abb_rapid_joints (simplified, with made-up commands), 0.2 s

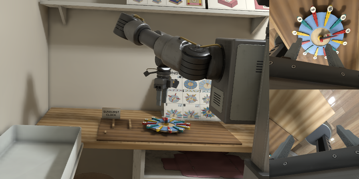R joints 134 43 -118 132 -71 26 -154, 403 -285 257, 0 0 -100, -50 -87 0, 110. L joints 113 40 -118 112 -72 11 39, 493 296 155, 1 1 -100, 86 -51 0, 60. Torso joints 708. Camera -963 526 488, 98 -7 -19, -6 -100 5
T_ROB_R: MoveAbsJ [134.0,42.7,-118.2,132.0,-71.5,25.7,-154.4], v10, fine, tool0;
T_ROB_R: g_MoveTo 110.0;
T_ROB_L: MoveAbsJ [113.5,40.0,-117.8,112.4,-72.1,11.3,39.4], v10, fine, tool0;
T_ROB_L: g_MoveTo 60.1;
Set_torso [708.0];

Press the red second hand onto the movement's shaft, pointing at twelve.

T_ROB_R: MoveAbsJ [134.1,42.8,-118.2,131.9,-71.5,25.8,-154.6], v20, fine, tool0;
T_ROB_L: MoveAbsJ [120.9,45.7,-122.0,116.5,-72.9,14.6,36.4], v300, fine, tool0;
